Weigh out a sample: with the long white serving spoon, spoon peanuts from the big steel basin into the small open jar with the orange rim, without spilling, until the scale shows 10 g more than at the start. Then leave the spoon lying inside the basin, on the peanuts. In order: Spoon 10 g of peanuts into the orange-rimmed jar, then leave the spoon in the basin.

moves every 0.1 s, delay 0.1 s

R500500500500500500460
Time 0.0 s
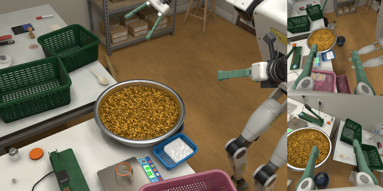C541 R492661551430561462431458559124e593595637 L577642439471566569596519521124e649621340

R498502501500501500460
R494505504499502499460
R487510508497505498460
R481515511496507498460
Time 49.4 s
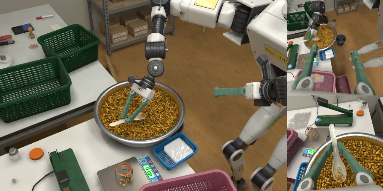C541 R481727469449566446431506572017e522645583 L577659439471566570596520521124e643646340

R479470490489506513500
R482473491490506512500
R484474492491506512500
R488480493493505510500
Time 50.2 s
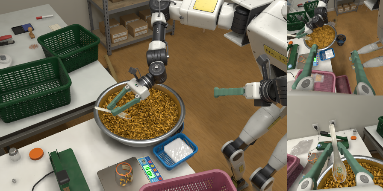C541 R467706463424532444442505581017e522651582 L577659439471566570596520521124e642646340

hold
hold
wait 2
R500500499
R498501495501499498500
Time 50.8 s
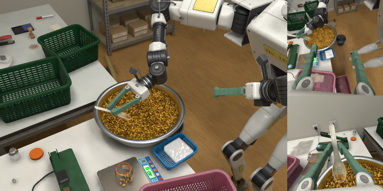C541 R467706462424532444442505581017e522651581 L577659439471566570596520521124e642646340

R496503489503500496500
R494506481505501493500e492486473
R491508474507503490500e489483459
R490508469507506490500e488487449
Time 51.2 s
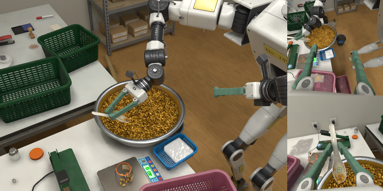C541 R465707456426539445442505582017e520649576 L577659439471566570596520521124e643646340

R489508468506509491500
R489504467504512493500
R490503467503514495500
R491503467502514496500
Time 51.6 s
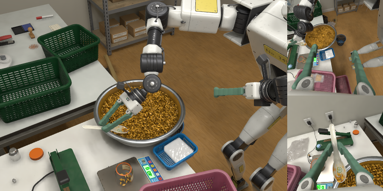C541 R461710444426551456453506588017e516646552 L577659439471566570596520521124e642646340

R493503468502513497500
R495505470502511498500
R496506471501509499500
R498507472500505500500
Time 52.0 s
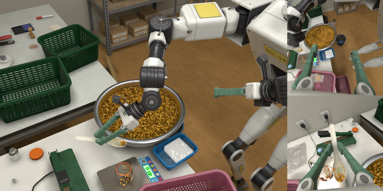C541 R457712430422556472470505595017e519649526 L577659439471566570596520521124e642646340

R500508473500502501500
R500509474499500502500
R500508475499500503500
R501505478499499505500
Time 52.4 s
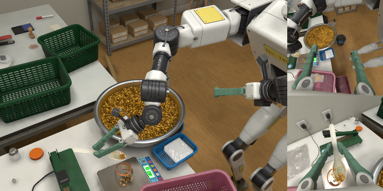C541 R457715417420555476475506597017e524652510 L577659439471566570596520521124e642646340

R503501483498499507500
R505497491497500511500
R508492496496500514500
R511490500496500517500
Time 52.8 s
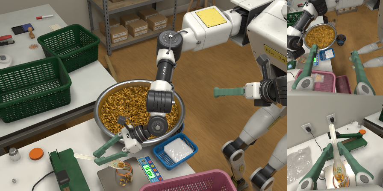C541 R458716411415546475474505597017e527655504 L577659439471566570596520521124e642646340

R512489502496500518500
R513491503496500518500
R514491504495500518500
R515491504495500517500
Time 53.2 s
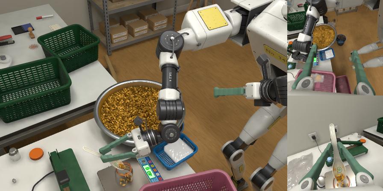C541 R464711411406518473473504596017e527655504 L577659439471566570596520521124e642646340

R514491504496500517500
R514492503496500517500
R515494503496500516500
R515494504496501515500
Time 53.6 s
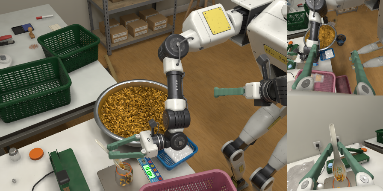C541 R470707413404492472471503596017e530655498 L577659439471566570596520521124e642646340

R515495504496501515500
R513496503497500513500
R510498502498500509500
R505499502499500506500
